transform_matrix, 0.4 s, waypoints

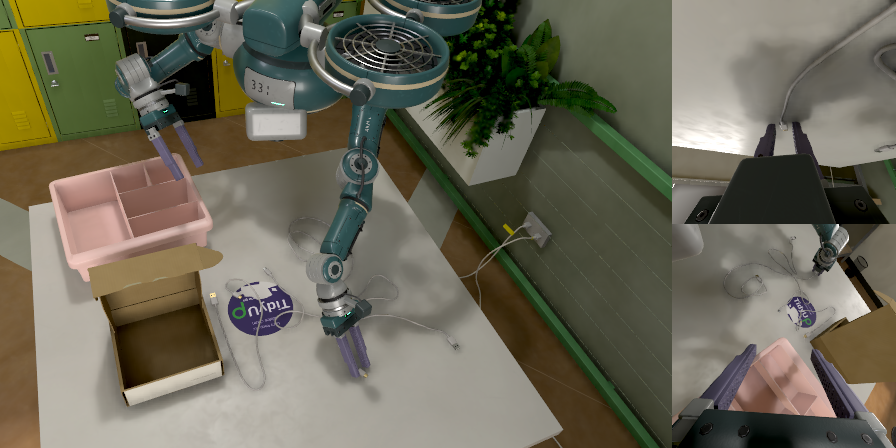R 323 -100 960, 21 63 -75, 94 8 33, 80. L 501 404 767, 29 54 -79, -93 34 -11, 24. Camera 1058 471 1762, -66 -19 -72, -38 92 10
right matrix: -0.273 0.939 0.209 0.323 0.772 0.085 0.629 -0.100 0.573 0.333 -0.749 0.960; gripper: 0.080
left matrix: -0.211 -0.934 0.288 0.501 -0.766 0.341 0.545 0.404 -0.607 -0.106 -0.788 0.767; gripper: 0.024

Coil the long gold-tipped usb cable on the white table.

right matrix: -0.273 0.939 0.209 0.323 0.772 0.084 0.630 -0.100 0.574 0.333 -0.748 0.960
left matrix: -0.211 -0.934 0.288 0.501 -0.766 0.341 0.545 0.405 -0.607 -0.106 -0.788 0.766; gripper: 0.000
